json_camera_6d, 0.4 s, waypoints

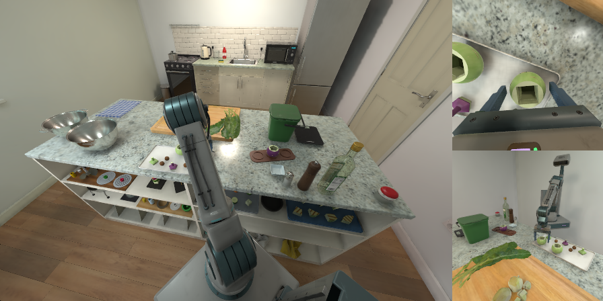R -138 8 888, 1 75 66, 96 -19 21, 90. Base. Head -45 42. Camera 638, 0 -74 -67
{"arm": {"position": [-0.138, 0.008, 0.888], "rotation": [-0.283, -0.634, 0.719, 0.959, -0.192, 0.208], "gripper": 0.090}, "base": [0.000, 0.000, 0.000], "head": [-0.778, 0.730]}

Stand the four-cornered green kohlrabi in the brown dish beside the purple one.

{"arm": {"position": [-0.138, 0.014, 0.893], "rotation": [-0.282, -0.636, 0.719, 0.959, -0.192, 0.207], "gripper": 0.090}, "base": [0.000, 0.000, 0.000], "head": [-0.778, 0.730]}
